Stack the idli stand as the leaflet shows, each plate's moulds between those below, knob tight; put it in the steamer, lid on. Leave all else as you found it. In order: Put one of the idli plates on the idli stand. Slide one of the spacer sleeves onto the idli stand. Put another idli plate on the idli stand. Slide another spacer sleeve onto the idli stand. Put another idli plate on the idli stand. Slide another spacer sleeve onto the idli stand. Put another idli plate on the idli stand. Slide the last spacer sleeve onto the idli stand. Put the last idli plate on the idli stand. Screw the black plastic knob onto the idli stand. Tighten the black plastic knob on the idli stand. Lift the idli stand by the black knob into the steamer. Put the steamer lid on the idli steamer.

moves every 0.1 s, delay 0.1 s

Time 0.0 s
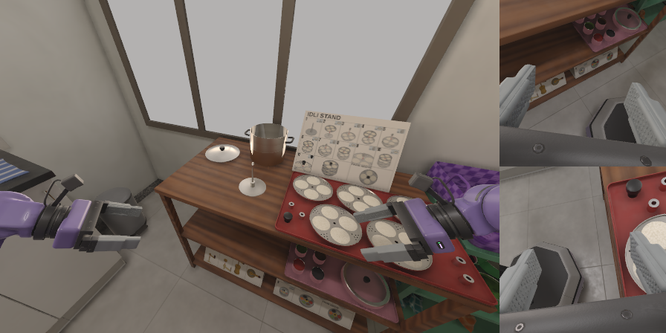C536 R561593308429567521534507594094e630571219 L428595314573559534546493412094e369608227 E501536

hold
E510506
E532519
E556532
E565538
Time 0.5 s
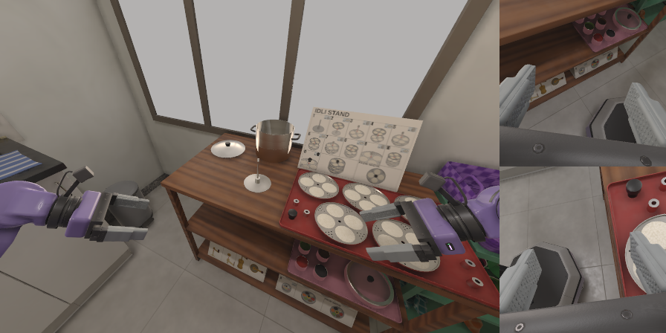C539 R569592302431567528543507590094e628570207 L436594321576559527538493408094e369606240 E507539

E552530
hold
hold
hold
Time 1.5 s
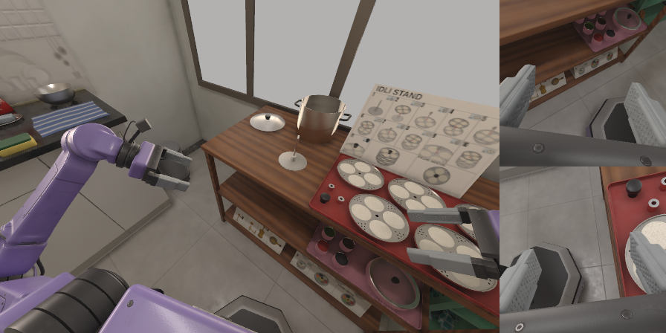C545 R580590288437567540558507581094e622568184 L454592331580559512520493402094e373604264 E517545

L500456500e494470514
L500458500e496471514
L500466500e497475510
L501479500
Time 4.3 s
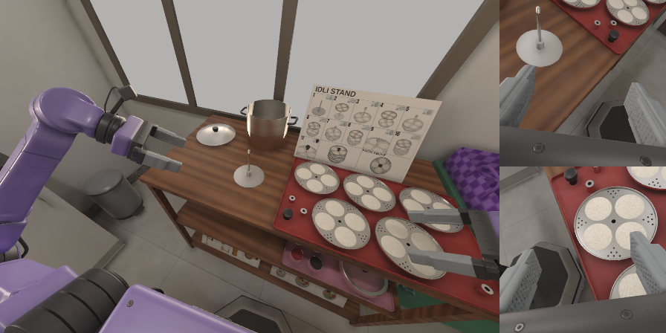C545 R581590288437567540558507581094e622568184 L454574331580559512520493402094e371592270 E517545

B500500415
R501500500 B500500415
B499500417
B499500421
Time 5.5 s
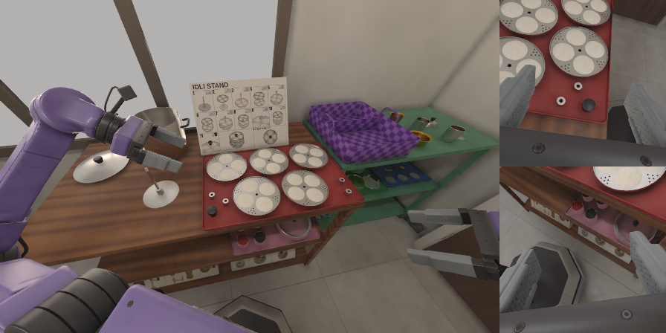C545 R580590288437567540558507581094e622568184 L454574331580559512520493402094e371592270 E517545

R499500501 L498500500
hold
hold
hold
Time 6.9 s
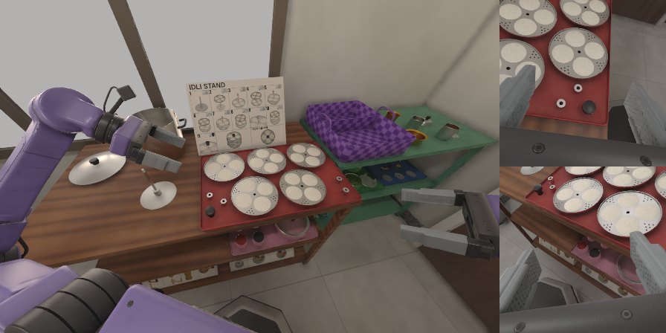C545 R572575298424540551557504582094e625572189 L454574331580559512520493402094e371592270 E517545

R488431536523507529500
R495427539523510531500
R504427542521514531500
R511431545518517531500
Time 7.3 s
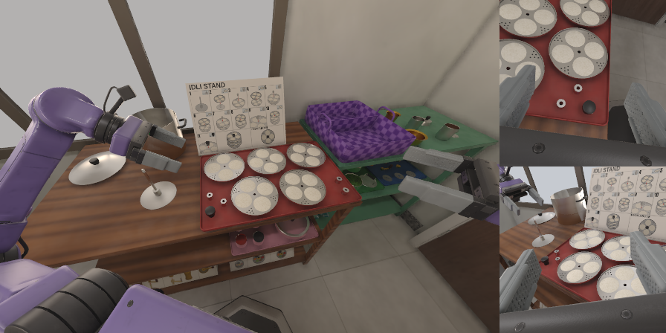C545 R569552310422500563563504578094e628576196 L454574331580559512520493402094e371592270 E517545

R519438548513521529500
R523449551507523527500
R525464553501526524500e506498536 Le499500500
R524480555494527520500
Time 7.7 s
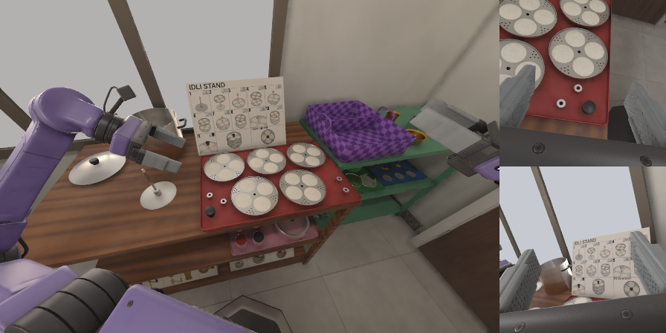C545 R576535326444471577576518562094e631577208 L454574331580559513521493402094e371592270 E517545

R520498555486527515500
R514515552478525509500
R508530546472523503500e499481535
R501544537467520498500
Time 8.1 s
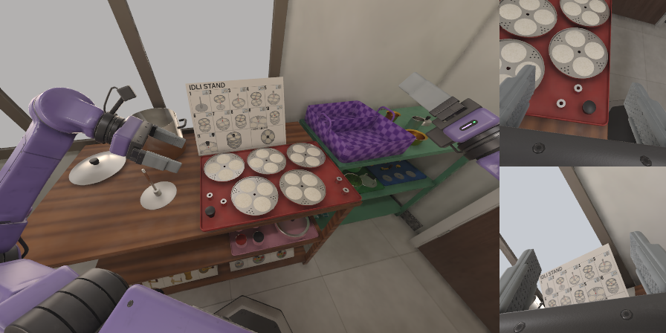C545 R581536343471482594586537534094e631572219 L454574331580559513520493402094e371592270 E517545

R496554526463517493500
R493557515461514489500
R493556503461511487500
R495551494462509486500
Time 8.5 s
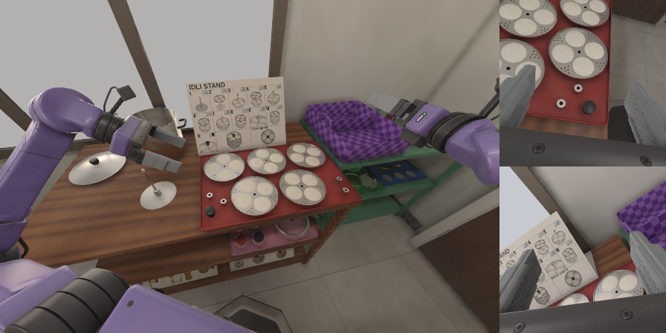C545 R580554350489523597593535502094e629565229 L454574331580559512520493402094e371592270 E517545

R497545486464507486500
R499538481466505486500
R499531477469503487500
R498525475472502489500
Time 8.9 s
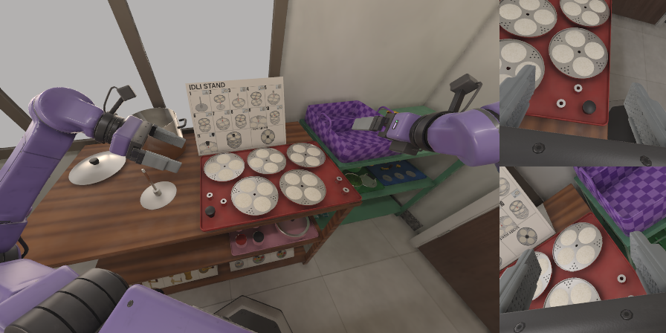C545 R579567345501559581597518486094e626557235 L454574331580559512520493402094e371592270 E517545

R498519475475501491500
R498515476478501493500
R498511479482501494500
R497508483486500496500
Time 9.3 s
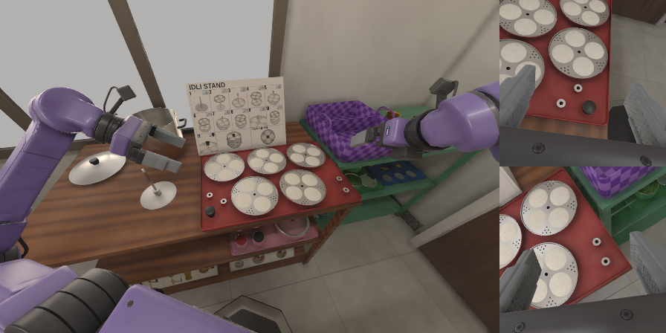C545 R578573337508577563598504482094e623551237 L454574331580559512520493402094e371592270 E517545

R498505488490500497500
R499503493
hold
hold
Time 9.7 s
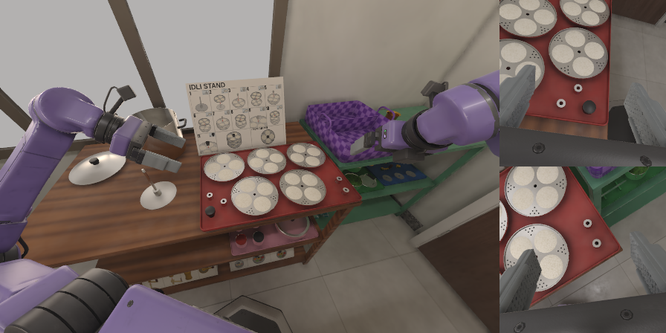C545 R578574334510582557598500482094e622549238 L454574331580559512520493402094e371592270 E517545

hold
R500503505500501500460 L509503507500498501460
R500507511500502500460 L519507516500495502460
R501511517501503500460 L533512527499491503460
R501514521501504500460 L542516535499489503460
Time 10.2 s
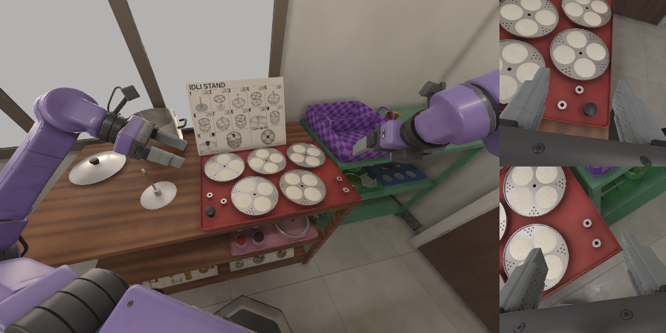C545 R578575336511582556598500481054e621549241 L457575334579560515523493403054e371588272 E517545

R501516524501504500460 L548518539499487503500
R500518526501505499500 L550519540499486503500
R501519529502505499500 L551519541499486503500
R500521530502506499500 L551519542499486504500
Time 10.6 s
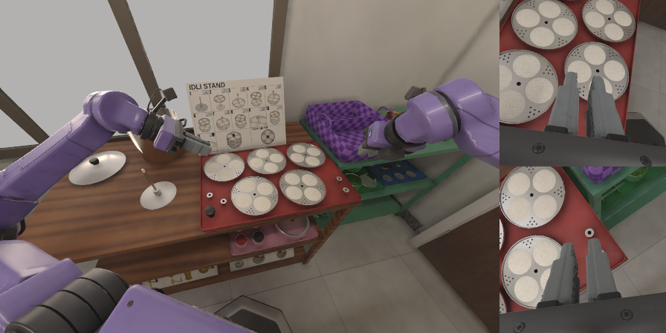C545 R578581344514581556597500476014e618549247 L472581347573564524537492407014e374573282 E517545

R500521531502506500500 L551519542499486504500
R501521531501506500500 L551519542499486504500
R501521531502505500500 L551519542500486503500
R501520531502505499500 L551519542500486503500
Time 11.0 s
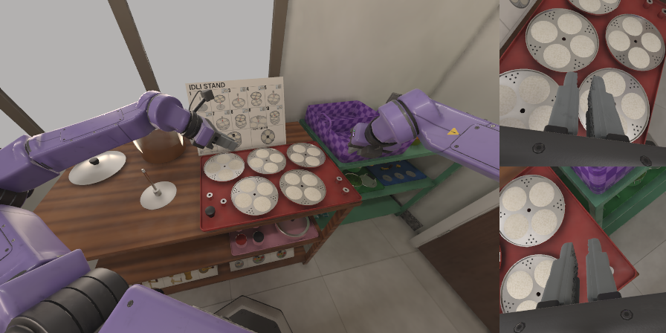C545 R578587354518581556595500469014e614550255 L488587360566568533551493414014e386557295 E517545

R500521531502506499500 L551519541500486503500
R501521531502506499500 L551519541499485504500
R500521531502506500500 L551519541499485504500
R501521531502505500500 L551519541500486504500
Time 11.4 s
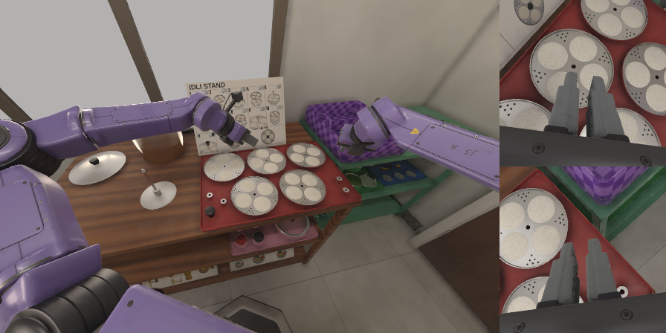C545 R578594364523579556593499463014e609553263 L504594374557571541564494423014e406547307 E517545

R500520531501505500500 L551519541500486504500
R500519531501505499500 L551519541500486503500
R500519530502506499500 L551518541500486503500
R500518528502505499500 L551518541500486503500
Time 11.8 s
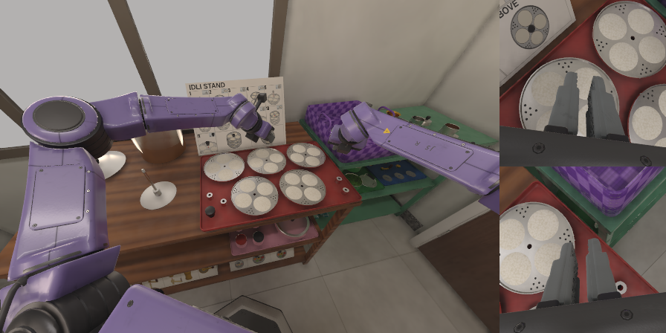C545 R578601374526579555591499458014e603556271 L521600388546574548575496434014e429545316 E517545

R500516525502505500500 L550518540500486504500
R501514521501504500500 L548517537499487504500
R500512517501503500500 L540514531500489503500
R500509514501502499500 L531510523500492502500
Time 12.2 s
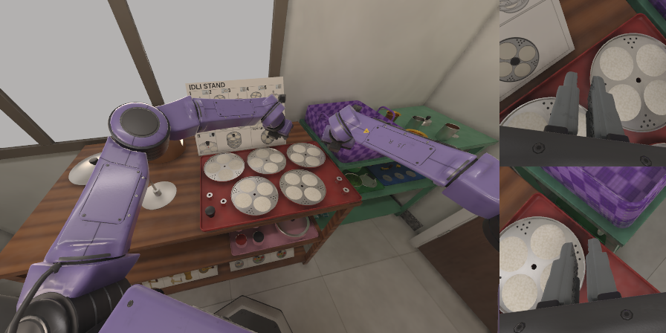C545 R578606382529578555588500453014e598559276 L534606399536577553583499445014e449551319 E517545

R499506509 L519506514
R500502504501501500500 L509502507501497500500
hold
R500499500
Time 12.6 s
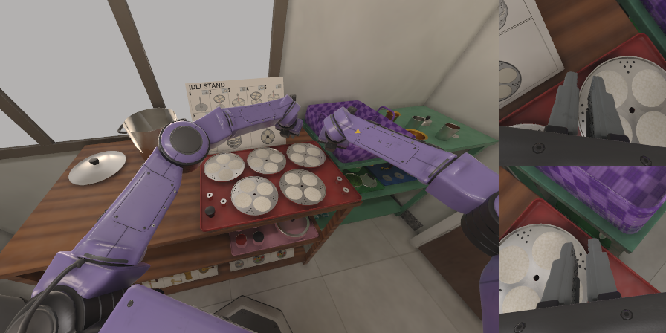C545 R578609385531578555587500451014e595561278 L542609405531578555587500451014e464559318 E517545

hold
hold
R499510499 L500509499
R499520497 L500519497
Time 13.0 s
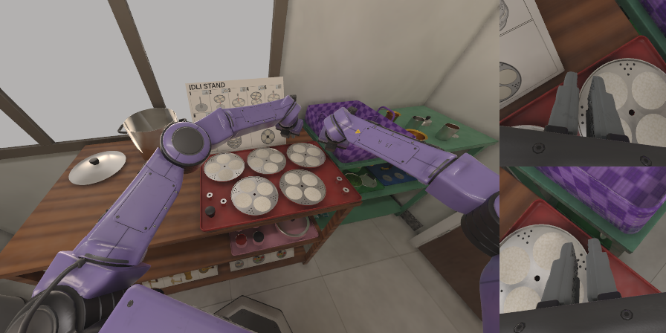C545 R578608385531577555587500451014e595561278 L542609406531577556587500451014e464559319 E517545

R499529496500501500500 L500529497500501500500
R499531496 L501531497
R500527496 L500526498
R500521497 L500521498
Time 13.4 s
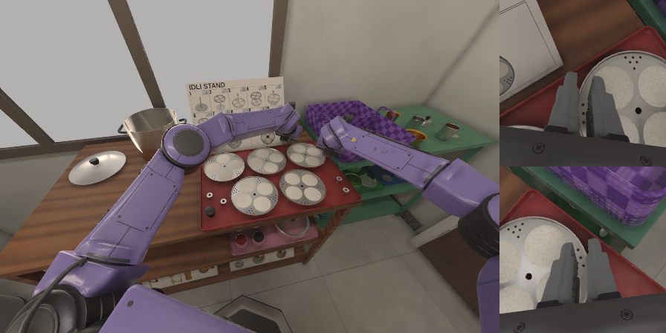C545 R578617384531577555587500451014e596565278 L543617405531577555587500450014e463562320 E517545

R500516498 L500516499
R500513499 L500513499
R500509500 L500509500
hold
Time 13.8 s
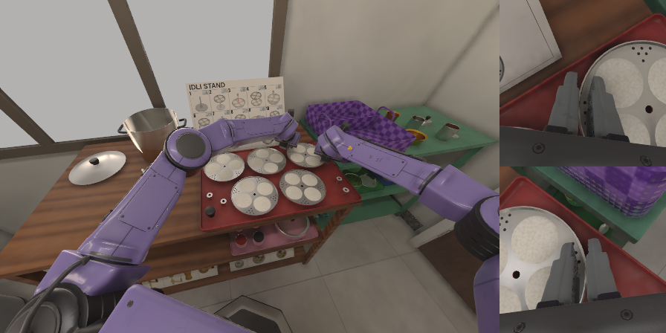C545 R578623384531577555587500450014e597567279 L543623404531577555587500450014e463564320 E517545

hold
R500501500500500500486 L500501500500500500486
hold
hold
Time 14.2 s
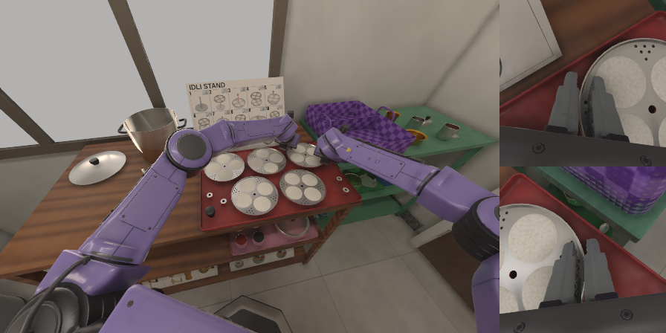C545 R577623384531577555587500451001e597567279 L543623404532577555587500450002e463564320 E517545

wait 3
R500488499 L497488500
R497476497 L494476498500499500500
R487465494500495499500 L481464489500495500500
R475462488500490499500 L466462477500490500500
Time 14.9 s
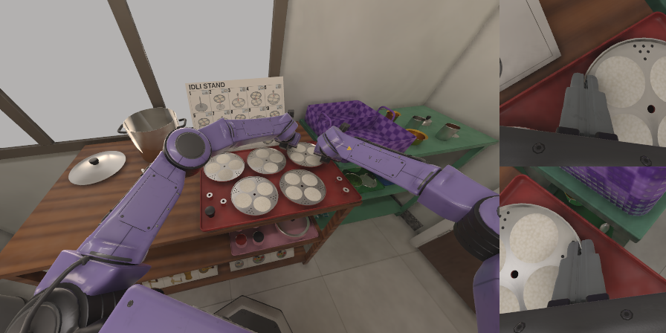C545 R577619383531577555587501451001e596564278 L542619403532577555587500451002e460560319 E517545

R465465485500486499500 L453464468500486500500
R459468483500484500500 L447469463500484500500
R457472483500483500500 L446472461499483501500e460447476
R456473483499483500500 L446473460499482501500e464452472
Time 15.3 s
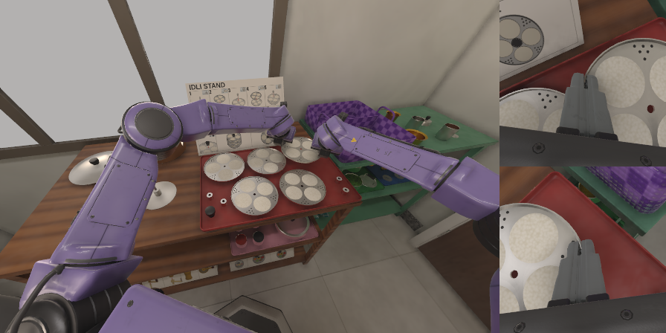C545 R566609379523577559593500464001e598559275 L529608394524576560593500463002e447542315 E517545

R455473483500483500500 L446473460499482501500e466457470
R454473483500483500500 L446473460499482501500e465463468
R453472483500483500500 L447474460499483500500e465467467
R453473483500483500500 L447474460499483500500
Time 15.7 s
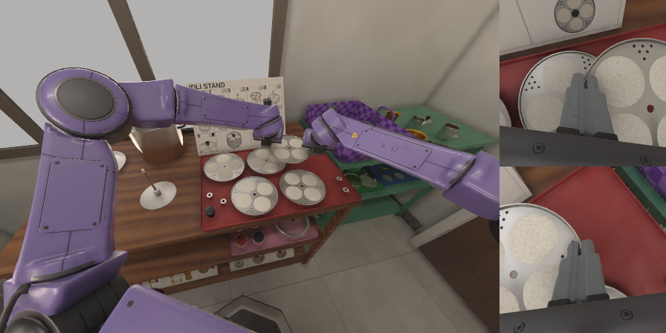C545 R551600374511577562598500483001e598555274 L512600381512577563598500482002e435529305 E517545

R453473483500483500500 L448474459499483501500
R454474483500484500500 L450474460499483501500
R460477485500486500500 L457478465499485501500
R468481488500489500500 L466482472499487501500
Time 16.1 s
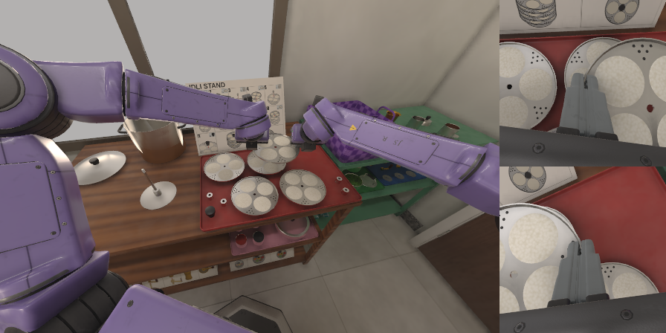C545 R536592368500578563600500501001e595551274 L496591368500577564600499500002e425521294 E517545

R480488493500493500500 L478489482
hold
hold
hold
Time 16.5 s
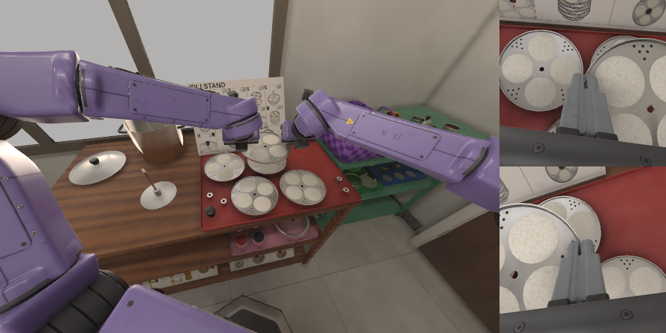C545 R529588366494578562600500509001e594550274 L489588362495577563600500509002e422520290 E517545

hold
B500500503
B500500514
R501499500 B500500530
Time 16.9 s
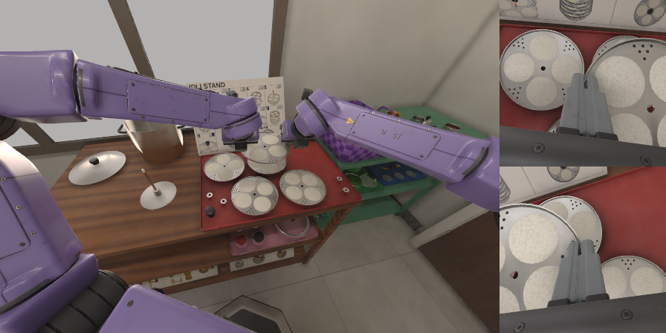C545 R529588366494578562600500509001e594550275 L489588362494577563600500509002e421520289 E517545

R499499500 L497500500 B500500546
R498499500501500499500 L496500500 B500500559
L496500500 B500500568
L497499499500499500500 B500500574
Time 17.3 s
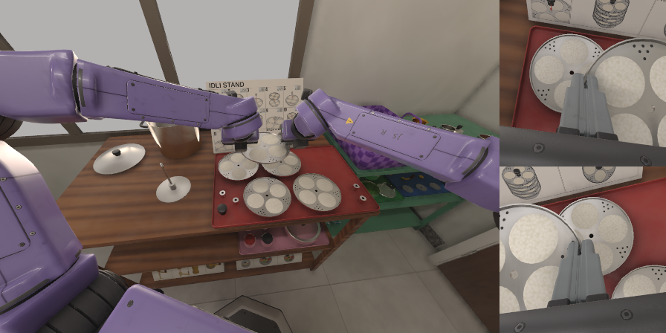C545 R529588365494578563600500509001e592550277 L489588362494577563600500509002e420520287 E517545

R500498500 L498499499 B500500576
B500500574
B500500568
R502499500 B500500559
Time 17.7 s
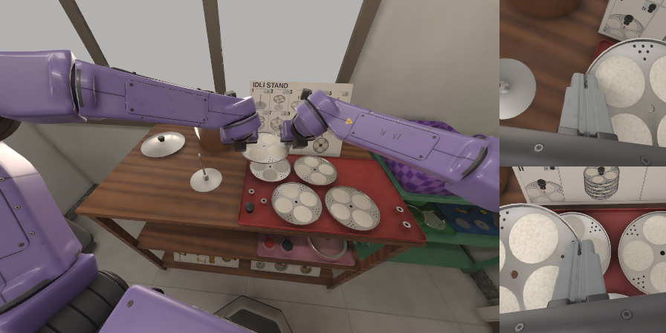C545 R529588365494578563600500510001e593550276 L489588362494577563600500510002e420520287 E517545

B500500546
B500500531
L501500500 B500500515
R505499500 L502500500
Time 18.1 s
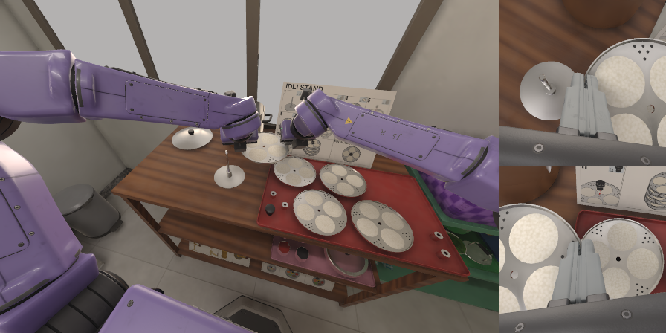C545 R529588365494577563600500510001e594550274 L489588362494577563600499510002e421520289 E517545

hold
hold
hold
R501499500
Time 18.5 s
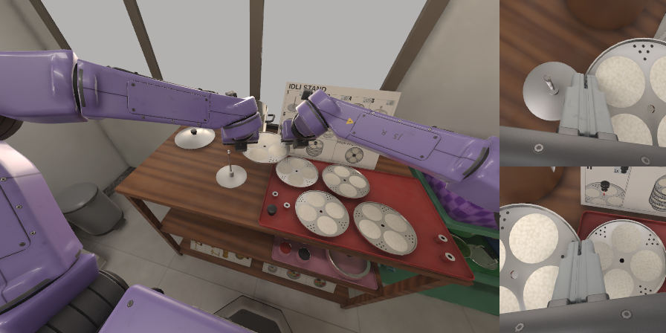C545 R529588366494577563600500510001e594550274 L489588362494577563600500510002e422520290 E517545

hold
hold
R487500501500500500500 L487500501500500500500
R472500502 L472500502e469512501
R455501503 L455501503e449525503
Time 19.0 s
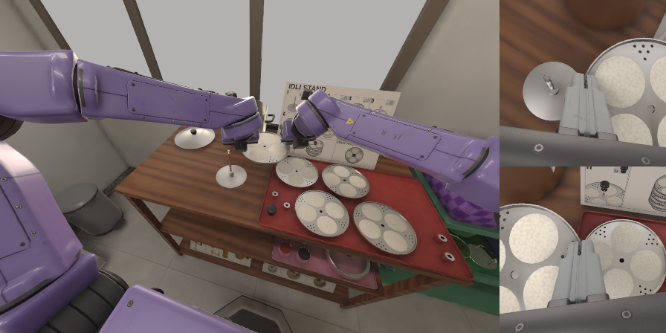C545 R527588366494577563600500510001e591550275 L487588362494577563600500509002e418521289 E517545

R445500504 L445502504e437537504
R441501505 L441502505e434546502
R442501505 L443502505e437551499
R451503503 L452504503e449548497
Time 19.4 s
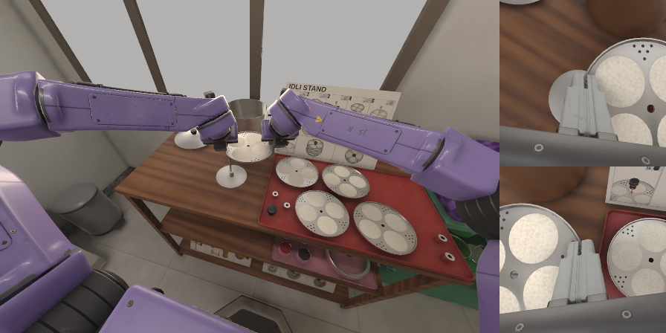C545 R511588367495578563600500509001e578549281 L471588363495577563600499509002e398534290 E517545

R462506502 L462507502e462541497
R477511501 L477511501e477530500
R489514501 L489514501e488521503
R497515500 L497515500e495515506
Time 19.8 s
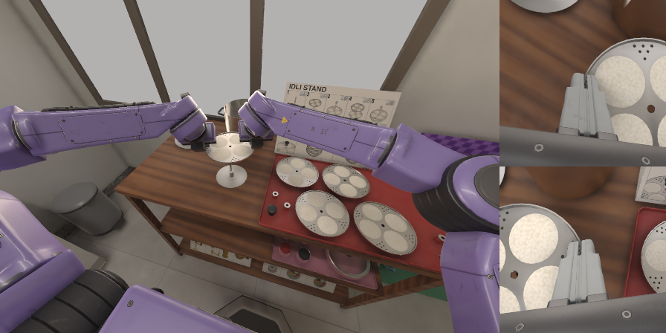C545 R499591368494578563600500509001e570550284 L459591364495577563600499509002e388546289 E517545

R500513500 L500513500e498511506
R500508499
L500504500
hold
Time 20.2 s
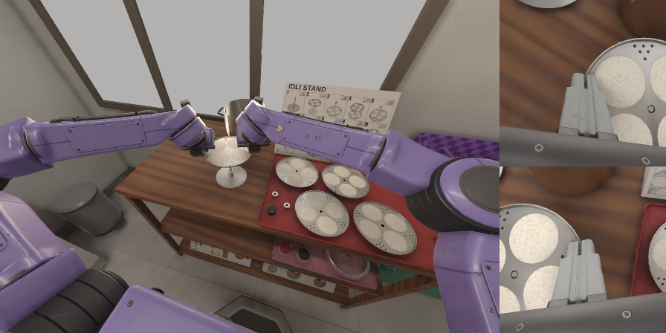C545 R498595368494578563600500510001e570552284 L458595364494577563600500510002e387548291 E517545

hold
hold
R500510500 L500509499
R500520500 L500520499
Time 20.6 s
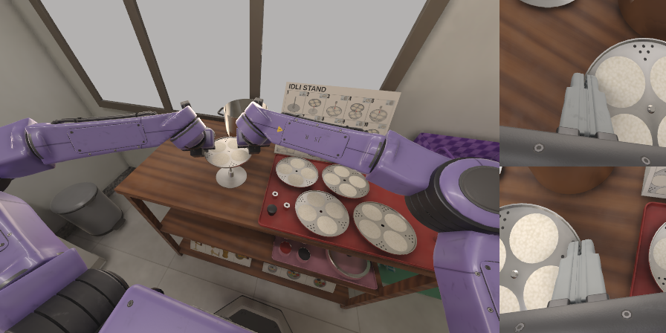C545 R498595368494577563600500509001e570552284 L458596364494577563600499509002e387549291 E517545

R500532500 L500532499
R500538500 L501538500
R500541500 L500541500
R500541499 L501541500
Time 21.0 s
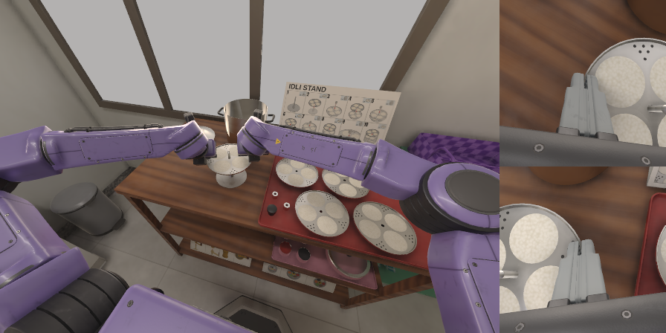C545 R498607368494578563600500509001e571557286 L458607364494577563600499510002e387551293 E517545

R500537499 L500537499
R500531499 L500531499
R500522499 L500522499
R500516499500500500512 L501516499500500500512
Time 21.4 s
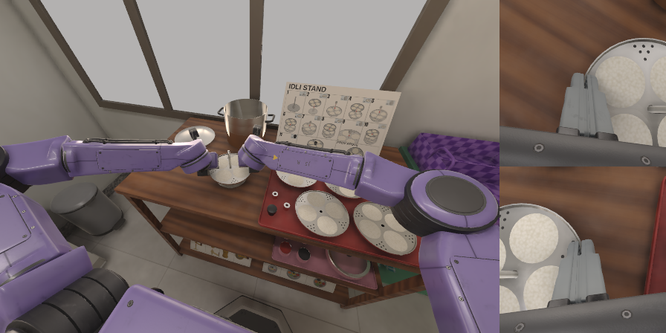C545 R498618368494578563600500510001e571562287 L458618364494577563600500510002e388554295 E517545

hold
hold
L500501500
hold
hold
